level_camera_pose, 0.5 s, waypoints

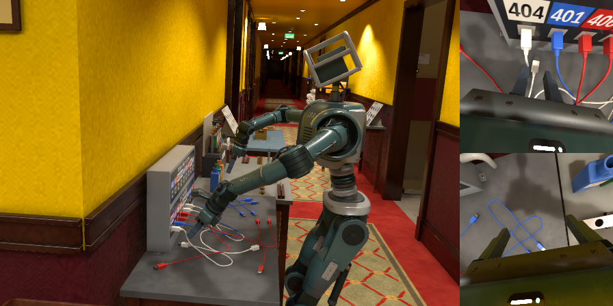R 19 487 2013, -33 94 3, 9 -1 100, 110. L -109 589 1430, -57 81 15, 26 0 96, 29. Base. Camera 645, 1 20 98, 100 -4 0
R505622753467594503509499600110 L473647608443581515526500596029 B500500500

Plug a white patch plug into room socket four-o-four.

R505622753466594503508500600110 L469656608442580517528500596029
